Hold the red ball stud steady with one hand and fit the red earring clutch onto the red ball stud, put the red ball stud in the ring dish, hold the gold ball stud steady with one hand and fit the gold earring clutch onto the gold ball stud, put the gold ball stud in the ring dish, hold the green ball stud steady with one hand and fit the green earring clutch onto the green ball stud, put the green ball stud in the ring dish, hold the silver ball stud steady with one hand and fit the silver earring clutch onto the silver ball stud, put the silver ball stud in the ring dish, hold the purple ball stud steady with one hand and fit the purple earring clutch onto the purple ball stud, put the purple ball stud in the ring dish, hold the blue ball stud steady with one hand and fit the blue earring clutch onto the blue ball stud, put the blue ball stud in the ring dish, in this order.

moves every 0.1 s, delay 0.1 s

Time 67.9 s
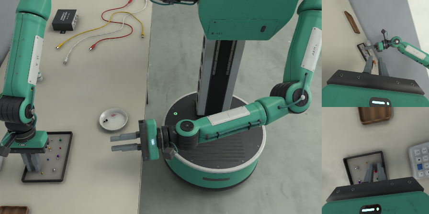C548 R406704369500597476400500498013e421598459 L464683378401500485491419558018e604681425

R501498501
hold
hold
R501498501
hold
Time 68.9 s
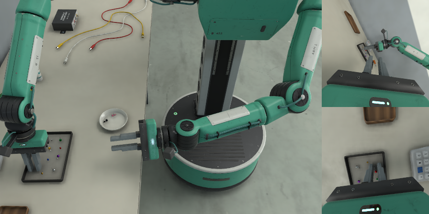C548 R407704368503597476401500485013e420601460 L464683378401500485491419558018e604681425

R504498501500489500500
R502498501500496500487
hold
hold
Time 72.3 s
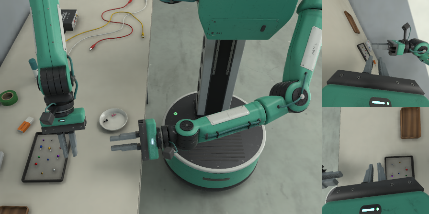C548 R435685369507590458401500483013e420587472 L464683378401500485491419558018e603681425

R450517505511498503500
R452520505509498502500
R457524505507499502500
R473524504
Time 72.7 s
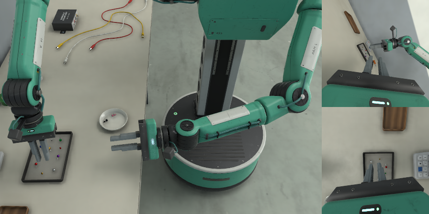C548 R414693370506596473402500480013e418596468 L464683378401500485491419558018e604681425

R491520502501500501500
R500510501
R502502501
hold
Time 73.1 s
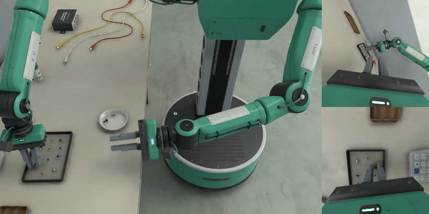C548 R407702370505597476402500480013e418601464 L464683378401500485491419558018e604681425

L500499502
hold
R501498501
hold
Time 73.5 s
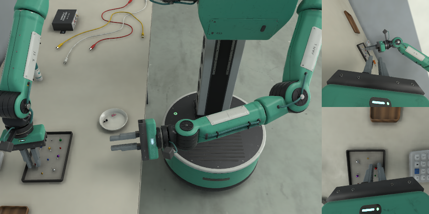C548 R407702370505597476402500480013e418601464 L464683379401500485491419558018e603681425

hold
R501499501
R501501502
R501502502501500501500
R501502502
R501502501500500500500
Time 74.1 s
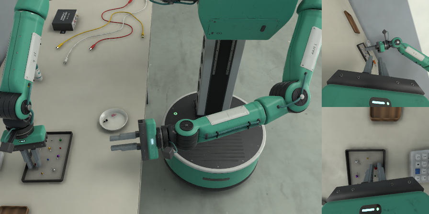C548 R407703370504597477402500480013e418601463 L464683379401500485491419558018e603681425

R501501501
R501501501
R501501501
R501501501
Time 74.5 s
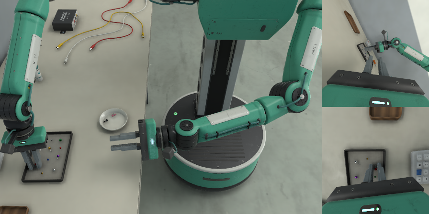C548 R407704370505597476402500480013e418602463 L464683379401500485491419558018e603681425

R501498501
hold
hold
hold
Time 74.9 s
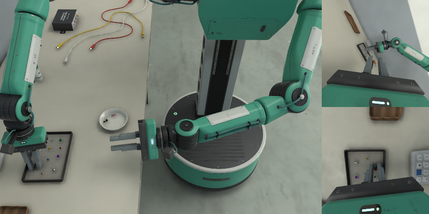C548 R407704370505597476402500480013e418602463 L464683379401500485491419558018e603681425

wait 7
R501497502
R501497503
hold
R502498501500500500487
hold
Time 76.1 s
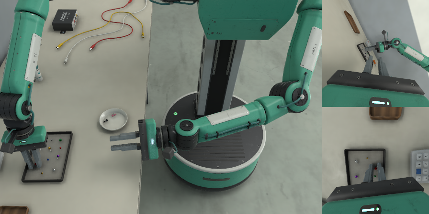C548 R407704371505597476402500480013e418601463 L464683379401500485491419558018e603681425

R501498501498500500500
R501496502489501498500
R501494502479501496500
R501495502473502495500
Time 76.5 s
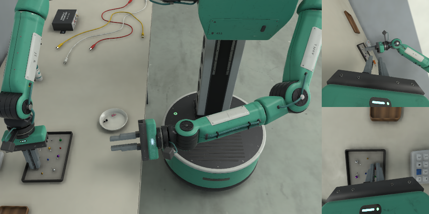C548 R407703371507594467402500480006e414604472 L464683378401500485491419558018e603681425

R502496501472502495500
R503498501472501495500
R502498502474501496500
R500498504484502498500
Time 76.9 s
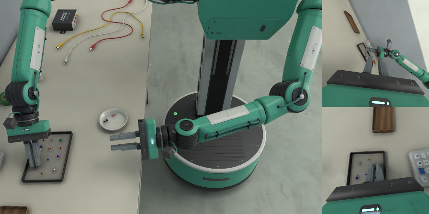C548 R407702370512576436402500482006e409617488 L464683379401500485491419558018e603681425

hold
R503497502499500500500
hold
hold
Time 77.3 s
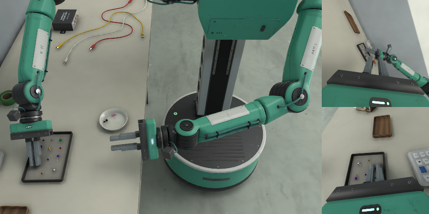C548 R407702371512566426401500483006e408623495 L464683378401500485491419558018e603681425

hold
hold
R502496502
hold
hold
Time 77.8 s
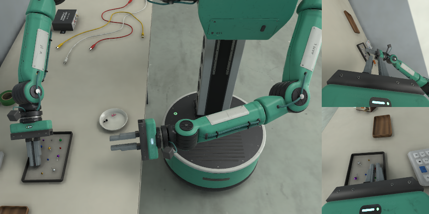C548 R406702371512566426401500483006e408623495 L464683379401500485491419558018e603681425

hold
hold
hold
R502497503
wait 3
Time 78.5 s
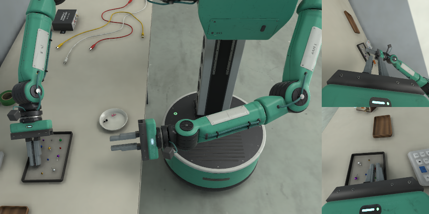C548 R407702371512566426401500483006e408623495 L464683379401500485491419558018e603681425

hold
R502498502500500500514
R502498502500500500507
hold
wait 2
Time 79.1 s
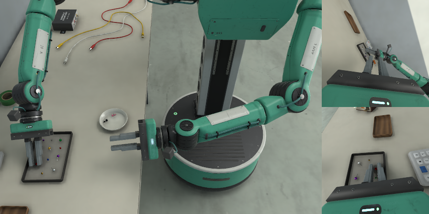C548 R407702371513566426401500483013e408623495 L464683379401500485491419558018e603681425

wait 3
R503497500511499502500
R503496498522498504500e506463459
R502496497527499505500e513451443
R501499498527499505500e518458439
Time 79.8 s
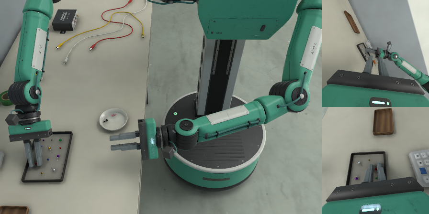C548 R407702370512577437402500482013e409616488 L464683379401500485491419558018e603681425

R500500498527499506500
R501502498526499505500
R502501498517499503500
hold
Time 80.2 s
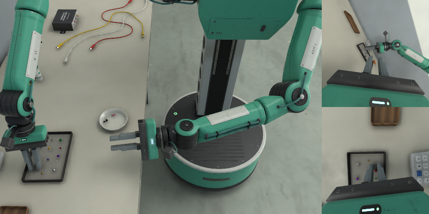C548 R407703368505596474402500480013e420601461 L464683379401500485491419558018e603681425

R500498502
hold
hold
hold
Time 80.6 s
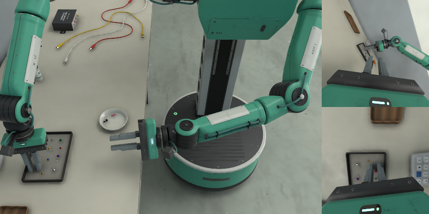C548 R407703368505597476402500480013e420601460 L464683379401500485491419558018e603681425

hold
hold
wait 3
R499499502
hold
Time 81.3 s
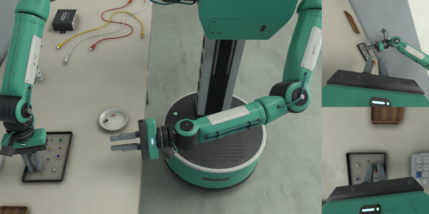C548 R407703368505597476402500480013e420601460 L464683378401500485491419558018e603681425

hold
hold
R502498500
R503498500
hold
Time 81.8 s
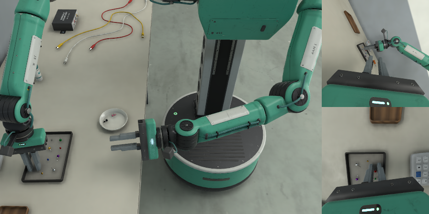C548 R407704368505597476402500480013e420601460 L464683379401500485491419558018e603681425

R502499501500500500487
hold
R501498501
hold
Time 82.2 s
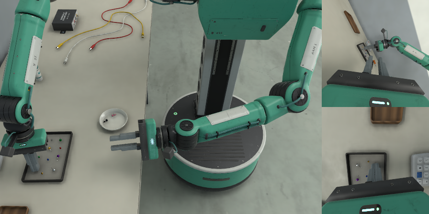C548 R408704368505597476402500480000e420601460 L464683379401500485491419558018e603681425

R501496501
R503485501
R509473501499500500500
R524468500496500499500
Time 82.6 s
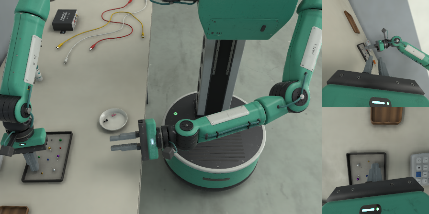C548 R408702368505597476402500480000e420600461 L464683378401500485491419558018e603681425

R540469499492501499500
R550473499490502498500
R554477499488502498500
R554480499487502498500
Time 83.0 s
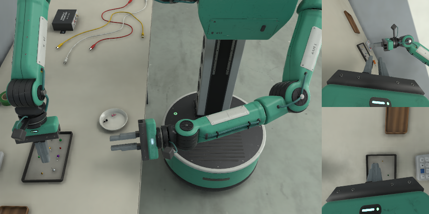C548 R422689368506594467402500481000e420590468 L464683379401500485491419558018e603681425

R554480499488501497500e513473499
R554479499491501498500e521468490
R552481499494501499500e530462481
R542485500497500499500e530468480
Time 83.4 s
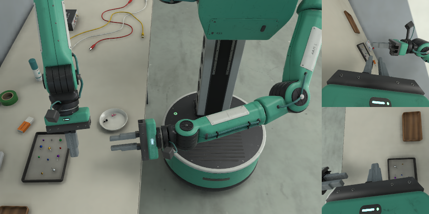C548 R444681368507587451401499484000e427576467 L464683379401500485491419558018e603681425

R528490500e521481486
R513495501e508494493
R504497501e500501498
Re497504500
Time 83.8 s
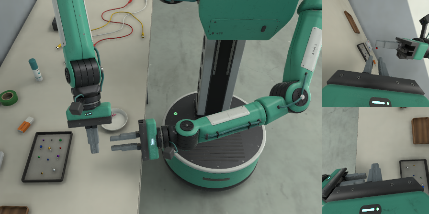C548 R456677367508586449401500484000e437565461 L464683379401500485491419558018e603681425

hold
hold
hold
hold
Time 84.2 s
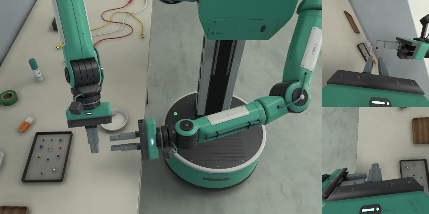C548 R456677367508586449401500484000e437565462 L464683378401500485491419558018e603681425

hold
hold
R502499501
R502499500
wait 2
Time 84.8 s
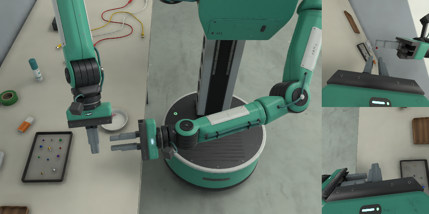C548 R457677367508586449401500484000e437565461 L464683379401500485491419558018e603681425

hold
R513500504e504498494
R525500506e511494489
R529500506e513493488
R524501506e507498492
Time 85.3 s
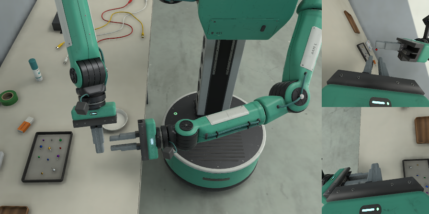C548 R463678368508586449401500484000e442562458 L464683379401500485491419558018e603681425

R514502506e498504497
R506502506e492508501
R502502505e490509503
R502501504e491509503
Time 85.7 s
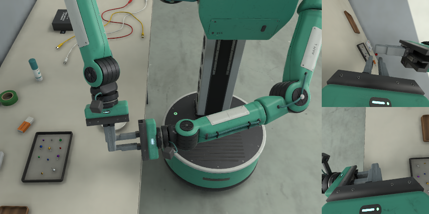C548 R467678370508586449401500484000e440563458 L464683379401500485491419558018e603681425

R502500503
hold
hold
hold
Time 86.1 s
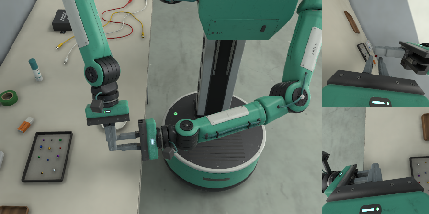C548 R468679371508586449401500484000e438565460 L464683379401500485491419558018e603681425

hold
R501500503e495506501
R501501505e490510503
R500501505e489511504
R500501504e491510503
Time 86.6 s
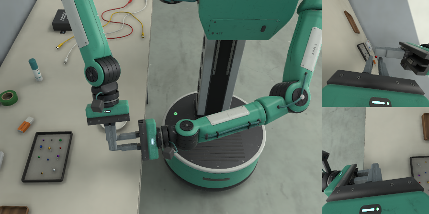C548 R468679372508586449401500484000e436567461 L464683378401500485491419558018e603681425

hold
R502499501
hold
L501498501500500500482
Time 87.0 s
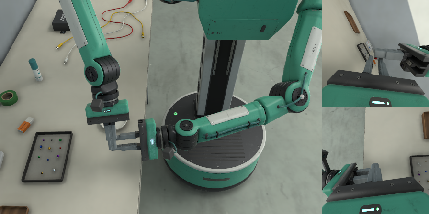C548 R467680372508586449401500484000e433569462 L464683379401500485491419558018e603681425

hold
hold
hold
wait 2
R501499501500500500514
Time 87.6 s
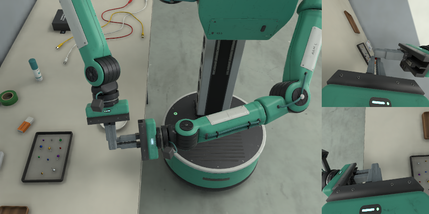C548 R467680372508586449401500484000e433569462 L464683379401500485491419558006e603681425

R501499501500500500513
hold
hold
R502496499
R502492494e501501497
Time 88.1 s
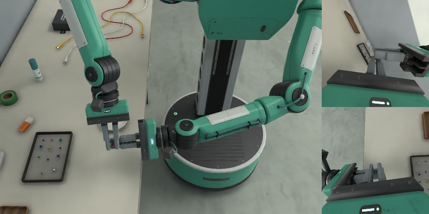C548 R467680372508586449401500484013e433569462 L464683378401500485491419558006e603681425

R496491491e492509502
R484494493e485516508
R471499499499501500500 L501499501496500499500
R462505508 L501499501488500498500
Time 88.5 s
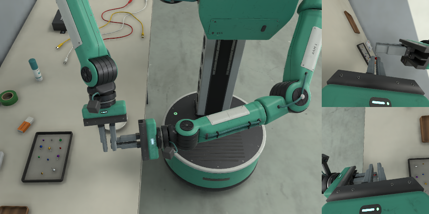C548 R465677369508586449401500484013e431572464 L464683378401500485491419558006e603681425

R459510514498502500500 L502499500480500497500
R458512518496504500500 L502500500473500497500
R459513520495506500500 L502499499469500496500
R460514522494507500500 L502500499469500496500
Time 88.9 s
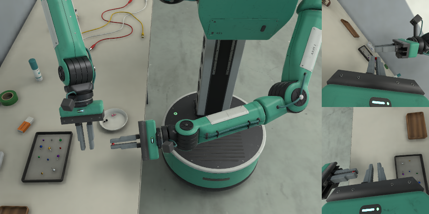C548 R447681373507584446401500487013e422580475 L464683378401500485488438577006e603682427

R461516521494507500500e486519527 L502499499469500495500
R462517521494506500500 L501500500468499495500
R465521519495506500500 L501499499472499496500
R469528518496505500500 L501500500480500498500
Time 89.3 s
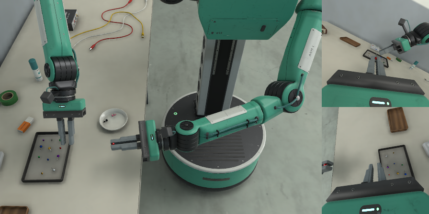C548 R427689382501578438400500498013e414591491 L464684377401500484484486598006e601686430

R478529513498503500500 L501499500489500499500
R490524507 L502499500496500499500
R499514502
R502505501 L502498501
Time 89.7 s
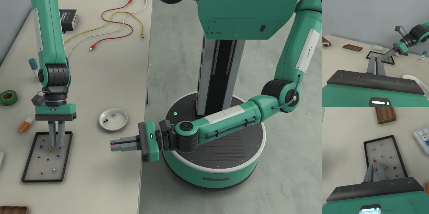C548 R419699386499577436400501502013e411600495 L464684377401500484484500599006e600686431

hold
hold
R501499502
hold
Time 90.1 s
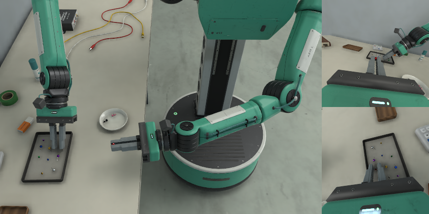C548 R419701386499577436400500502013e410603495 L464684377401500484484500599006e600686431

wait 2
R502499501
R502501501
R502502502
R502502502
R502502502
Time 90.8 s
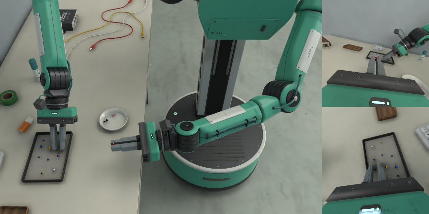C548 R419702386499577436400500502013e410604496 L464684377401500484484500599006e600686431

R502502501
R501501501
R501499502
hold
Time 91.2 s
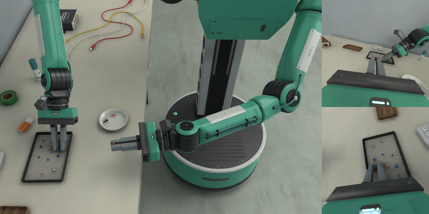C548 R419703386499577436400500502013e410605496 L464684377401500484484500599006e600686431

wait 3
R501499501
hold
R501498501
hold
hold
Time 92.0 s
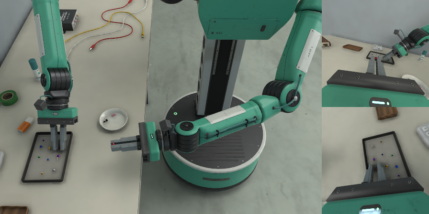C548 R419703386499577436400500502013e410605496 L464684377401500484484500599006e600686431

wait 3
R502499502499500500487
hold
hold
R501498501
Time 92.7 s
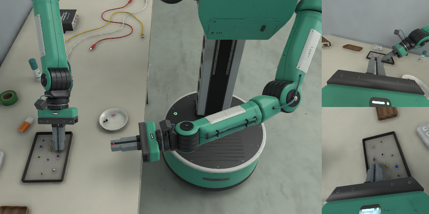C548 R419703387499576435400500502004e410605496 L464684377401500484484500599006e600686431

hold
R502489501
R503477501
R513466498500498501500
R525461494501495501500e512462487
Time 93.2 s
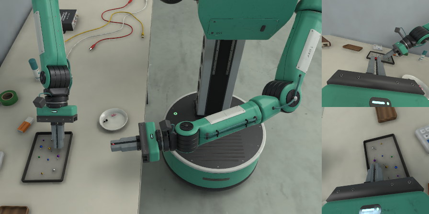C548 R419698386499576435400500502004e411601496 L464684377401500484484500599006e600686431

R534462492502493500500e516456479
R539466490502491500500e520454473
R542469489501489500500e515471481
R543471488502488500500e507488490
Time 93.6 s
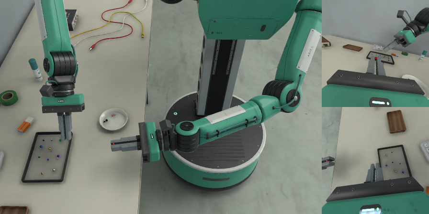C548 R432683383504578437400499493004e417584490 L464684377401500484484500599006e600686431

R544474488502490500500e505494488
R545478488501492500500e507492483
R539487490500495500500e508492480
R529496493e508493480
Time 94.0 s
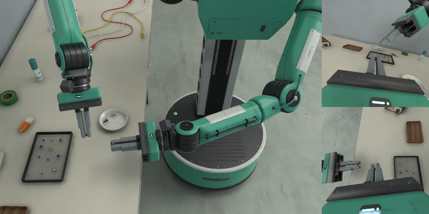C548 R451673377513579441402499478004e421577484 L464684377401500484484500599006e600686431

R516501497500499499500e505497486
R507501500
hold
hold
